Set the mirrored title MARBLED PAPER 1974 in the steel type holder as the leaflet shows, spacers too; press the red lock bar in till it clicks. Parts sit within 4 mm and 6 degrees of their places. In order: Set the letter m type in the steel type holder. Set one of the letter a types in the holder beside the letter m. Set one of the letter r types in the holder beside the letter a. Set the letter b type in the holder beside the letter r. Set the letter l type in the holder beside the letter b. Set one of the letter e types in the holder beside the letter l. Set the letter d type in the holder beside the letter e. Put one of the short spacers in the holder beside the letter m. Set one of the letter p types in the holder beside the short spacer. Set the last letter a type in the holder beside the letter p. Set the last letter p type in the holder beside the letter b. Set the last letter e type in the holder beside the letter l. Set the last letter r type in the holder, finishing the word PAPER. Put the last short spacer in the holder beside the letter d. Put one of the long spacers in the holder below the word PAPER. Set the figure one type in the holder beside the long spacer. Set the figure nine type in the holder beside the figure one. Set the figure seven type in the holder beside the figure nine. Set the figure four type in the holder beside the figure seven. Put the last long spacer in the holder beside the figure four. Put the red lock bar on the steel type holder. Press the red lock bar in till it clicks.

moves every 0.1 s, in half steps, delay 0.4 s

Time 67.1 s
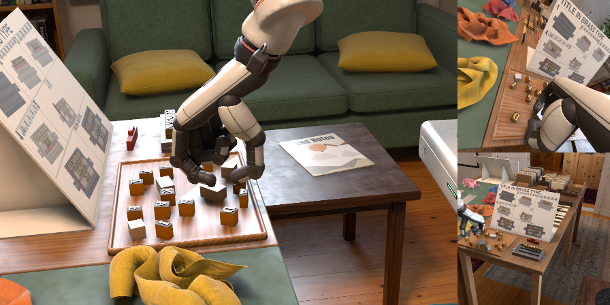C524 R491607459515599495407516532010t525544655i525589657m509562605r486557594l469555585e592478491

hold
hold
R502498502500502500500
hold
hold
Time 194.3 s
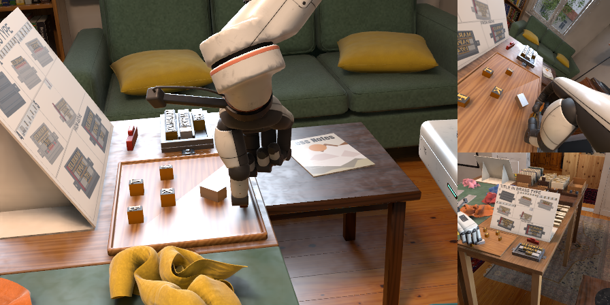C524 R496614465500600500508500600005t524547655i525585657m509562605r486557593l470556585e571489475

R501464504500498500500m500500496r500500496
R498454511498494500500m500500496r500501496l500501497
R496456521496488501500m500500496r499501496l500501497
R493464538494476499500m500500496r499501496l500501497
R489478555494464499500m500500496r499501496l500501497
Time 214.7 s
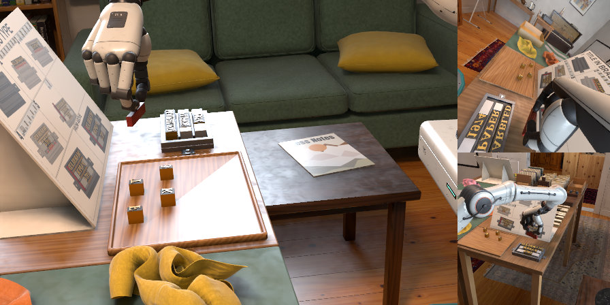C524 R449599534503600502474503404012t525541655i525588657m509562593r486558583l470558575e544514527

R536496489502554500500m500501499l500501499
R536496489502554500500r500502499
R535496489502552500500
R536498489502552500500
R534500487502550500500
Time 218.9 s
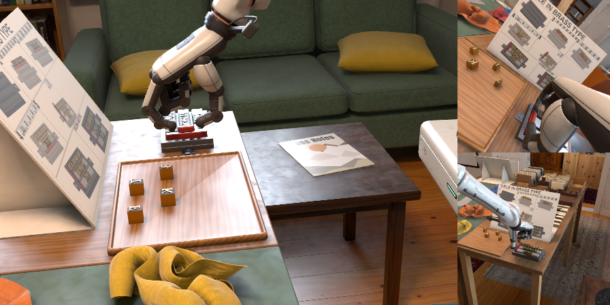C524 R470609527500600501401500488020t524537655i524594657m509563594r486558582l469558575e581482509

Rr500500503l501500502
Rr500500503l501500502
R502496500r500500503l500499502
R503490504
R505486505l501499501
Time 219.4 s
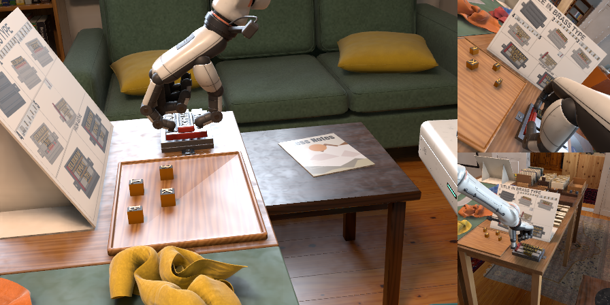C524 R470609527500600501401500488019t524538654i524595656m509562604r486557590l469557581e581482509

hold
R502496502
hold
Rt500505500i500495500
hold
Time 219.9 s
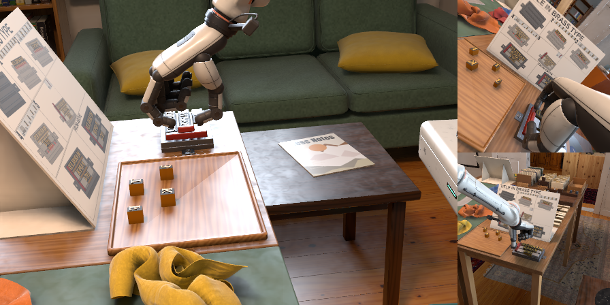C524 R471608527500600501401500488019t524538654i524595656m509562605r486557594l469556584e582482509

hold
Ri500495500
Rt500501500
Rt500501500i500495500
Rt500503500i500495500
Rt500504500i500495500
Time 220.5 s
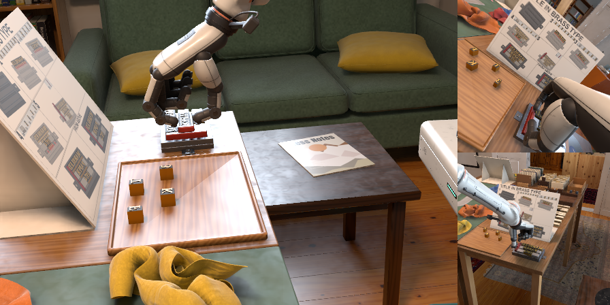C524 R471607528500600501401500488012t524543654i525590656m509562605r486557594l470556584e582482509

Rt500504500i500495500
Rt500504500i500495500
Rt500503500
Rt500504500i500498500
Rt500504500
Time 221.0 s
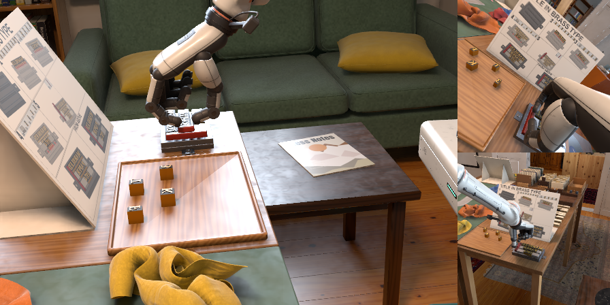C524 R471607528500600501401500488006t524546654i525584657m509562605r486557594l470556584e582482509

Rt500504500
Rt501502499i501496498m499500499r500500499
Rt500501500i500499500m499500500
R502502500t500501500
R502506500m500500501
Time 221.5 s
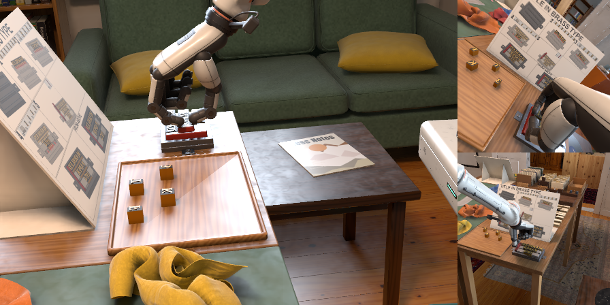C524 R471607528500600501401500488000t524552655i526580657m509562605r486557594l470556584e582482509

R502508498
R501506496
R503510495
R504516497i500501500
R504524497
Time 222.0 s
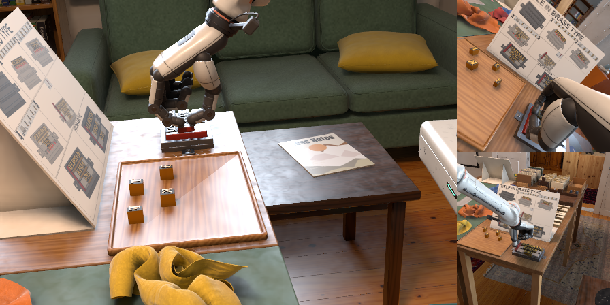C524 R471608528500600501401500488000t524554654i526579657m509562605r486557594l470555584e581482509

R504534499500500498500t500500501
R504538499t500500501i500500501
Rt500504500i500496500m500500497r500501497l500500498
R504528501t500503501i500497501r500501498
R504514501t500500502i499501502m500500499r500500499l500500499
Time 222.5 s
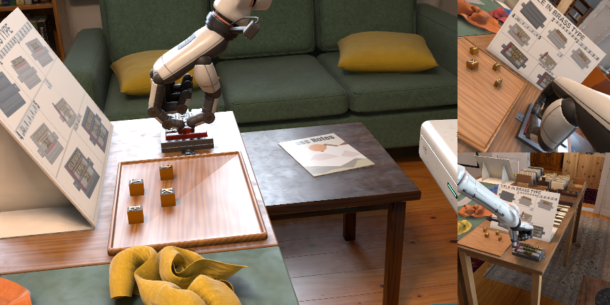C524 R471609527499600501401499488000t525554653i526578655m509562605r486557594l470555584e581482509

R504500501t500492503i498509503m500500502r500500502l500500501
R502488502t500484503i498517503m500500503l500500502
R502482502t500480504i497520502
Rt499489502
Rt500497500i499504500
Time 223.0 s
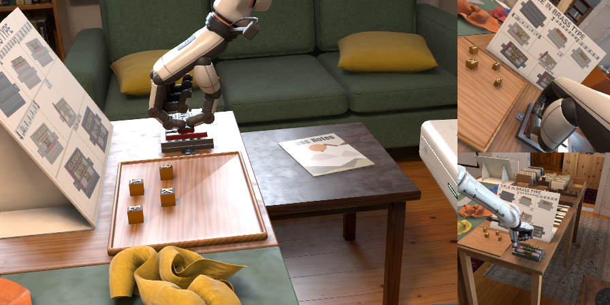C524 R471610527500600500401500488000t524555652i527576654m509562603r486557592l470556583e580482510

Ri500499500
hold
Rt500501499i500498500
hold
R500502500
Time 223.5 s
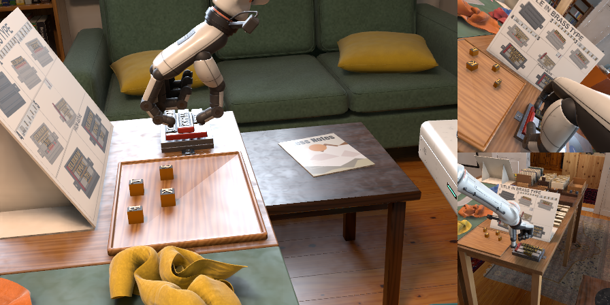C524 R471607527500600500401500488021t524537656i524597656m509562606r486557593l470556585e582482509

R498508498
R498514498
R500514500
R502510500
R502504500
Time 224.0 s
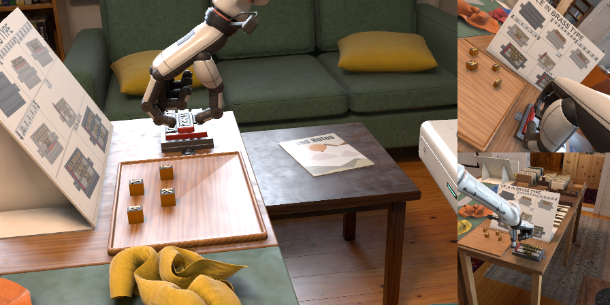C524 R471608527500600500401500488018t524539654i524594656m509562606r486557593l470556585e582482509

hold
hold
Rt500504500i500495500
hold
Ri501495500
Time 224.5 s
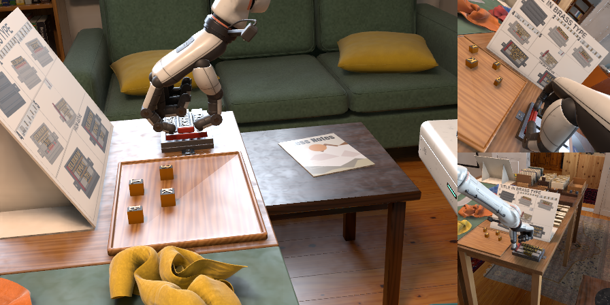C524 R470611527500600500401500488018t524539654i524594656m509562606r486557593l470556585e579483510

Rt500498500i500499500
Rt500500499i500498499m500500499r500500499l501500499
Rt500502499i500497498m500499495r500500496l501500496
Rt501504499i501496498
R502496502m500500495r500500496l501501496
R502492502t500503499m500500495r500500496l501501496
Ri500496499r500500496
R502494500m500500496r499501496l500501497
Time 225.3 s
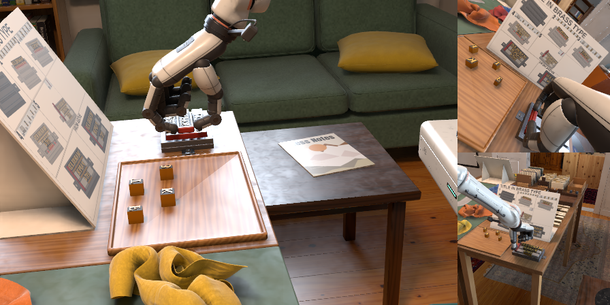C524 R470611527500600500401500488014t524540654i525590656m509562604r486557592l470556583e580483510

Rm500501497r499501497l500501498
Rt500503499m500501497l500501498
Rm500501498r500502498
hold
hold
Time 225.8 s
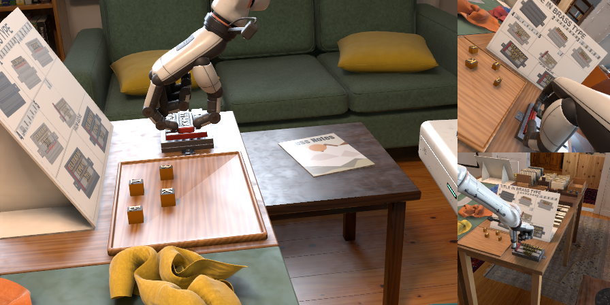C524 R470610527500600500401500488012t524542654i525589656m509561596r486557586l470557577e580482510

Rt500502500i500498500
Rt500499500i500499500r500499501
Ri500501500
Rt500498500i500502500
Rt500497500i500503500
Rt500496500i500504500m500500501l500500501
Ri499505500m500499506r500499503l500499502
Rm500500508r500497505
Rm500500508r500497505l500499502
Rm500500506r500500503l500499502
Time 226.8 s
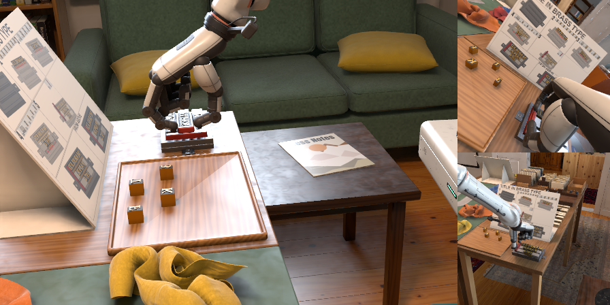C524 R470610527500600500401500488015t524540654i525591657m509562593r486558584l470558575e580482510

R500490502t500501500r500500503l500500502
R500478502m500500502l500500502
R505456505m500500501r500500503l501500502
R511434514l501500502
R515422522l500500502
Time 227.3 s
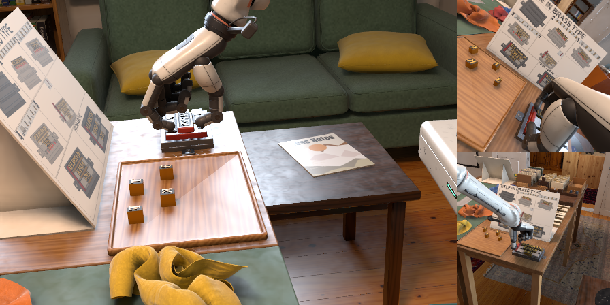C524 R470610527500600500401500488021t524537654i524596657m509562603r486555589l469556578e580482510

R518424527r499501502l500500503
R517440525
R512462518
R506480511l501499501
R503490505
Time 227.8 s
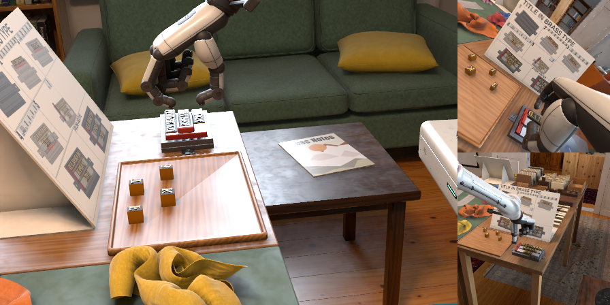C524 R472597530500600500401500488020t524538654i524596657m509562605r486556593l470556581e588480508

hold
hold
R502500500
hold
hold
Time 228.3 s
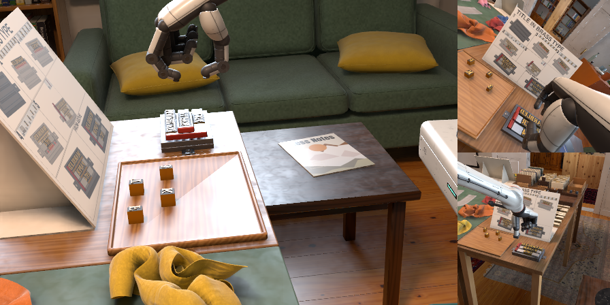C524 R474587534500600500401500488020t524538654i524596657m509562605r486557594l470556584e593478507

hold
hold
hold
hold
hold
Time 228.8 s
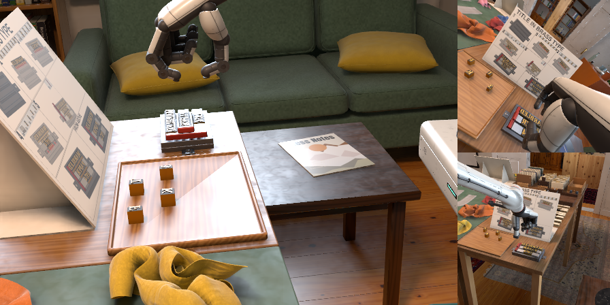C524 R474587534500600500401500488020t524538654i524596657m509562605r486557594l470555584e593478507

hold
hold
